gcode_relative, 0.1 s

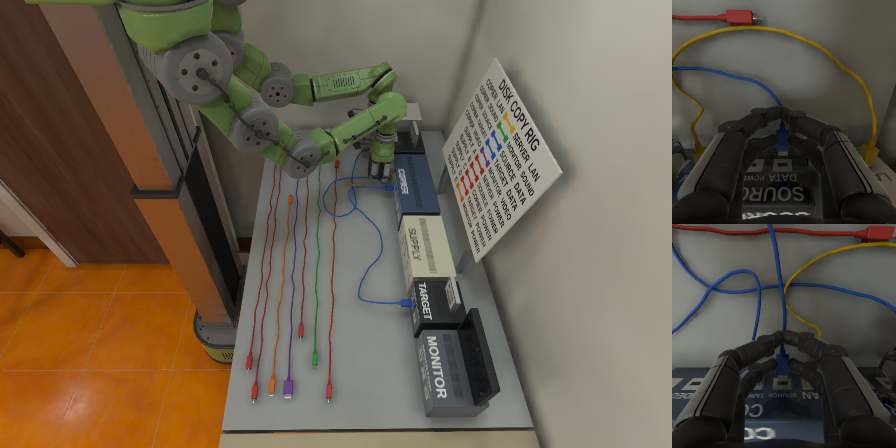R 466 99 851, -4 0 -100, -2 100 0, 0, tips 19 -4 145, 18 5 146, -18 11 145, -18 -15 146. L 458 249 848, -4 0 -100, 4 100 -1, 0, tips 18 0 146, 18 -8 147, -18 -14 145, -18 12 145. Base. Camera 305 -777 1677, 3 63 -77, 100 -1 2

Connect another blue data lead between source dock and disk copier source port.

T1 G91 G1 X0.9 Y-0.9 Z0.0
T2 G91 G1 X3.1 Y0.0 Z0.9 A0.0 B0.8 C-0.5 S0.3
